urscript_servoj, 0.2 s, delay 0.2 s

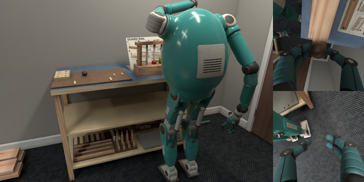R joints -33 17 -15 51 136 -15 -15, -99 -324 413, 30 13 -94, -24 -95 -21, 39, tips 0 -29 145, 12 28 147, -12 28 147. L joints 114 0 -61 64 96 -101 -83, 334 -213 1093, 0 0 -100, 99 13 0, 42, tips 0 30 145, 12 -30 147, -12 -29 147. Torso joints 486. Base. Camera -1053 707 1237, 89 -29 -37, -31 -95 -1
servoj([-0.5748, 0.3032, -0.2560, 0.8951, 2.3770, -0.2588, -0.2548]) # right
rq_move(175) # right
set_thumb([0.000, -0.029, 0.145]) # right
set_index([0.012, 0.028, 0.147]) # right
set_middle([-0.012, 0.028, 0.147]) # right
servoj([1.9982, -0.0021, -1.0647, 1.1200, 1.6783, -1.7635, -1.4444]) # left
rq_move(170) # left
set_thumb([0.000, 0.030, 0.145]) # left
set_index([0.012, -0.030, 0.147]) # left
set_middle([-0.012, -0.029, 0.147]) # left
set_torso([0.486])
set_base([0.000, 0.000, 0.0000])

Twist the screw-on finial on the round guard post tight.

servoj([-0.5742, 0.3030, -0.2549, 0.8967, 2.3771, -0.2588, -0.2555]) # right
set_index([0.012, 0.028, 0.146]) # right
set_middle([-0.012, 0.028, 0.146]) # right
servoj([2.0211, 0.0100, -1.0956, 1.1212, 1.7156, -1.7406, -0.4689]) # left
set_index([0.012, -0.029, 0.147]) # left
